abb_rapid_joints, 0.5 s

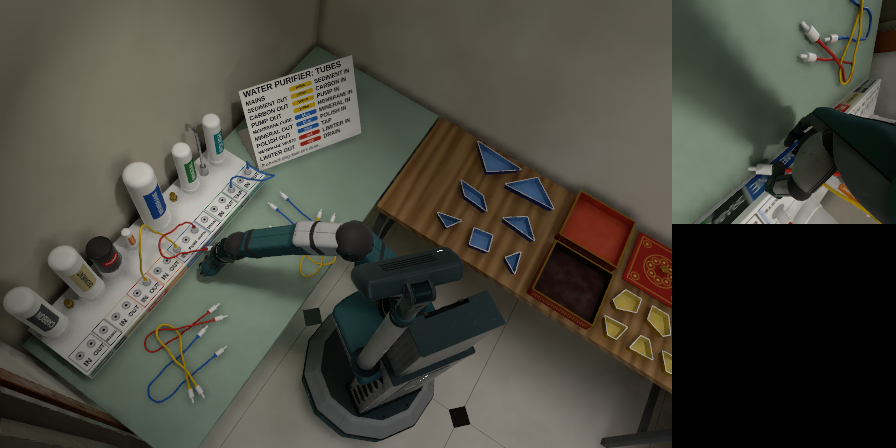R joints -57 30 98 19 -88, 425 501 41, 73 2 -68, -48 73 -49, 16, tips 17 25 107, 17 69 108, 7 44 75. Torso joints 480. Base. Camera -260 534 1580, 38 -26 -89, -37 -92 11
MoveAbsJ [-57.0,30.5,97.6,19.0,-88.1], vmax, fine, tool0;
g_MoveTo 16.3;
Set_thumb [17.4,25.0,106.6];
Set_index [17.0,68.9,108.0];
Set_middle [6.5,43.7,74.6];
Set_torso [480.0];
Set_base [0.0,0.0,0.0];

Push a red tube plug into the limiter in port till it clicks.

MoveAbsJ [-55.5,32.9,96.8,16.9,-92.6], vmax, fine, tool0;
g_MoveTo 16.4;
Set_thumb [17.3,24.8,106.6];
Set_index [17.0,68.6,107.6];
Set_middle [6.5,43.7,74.8];
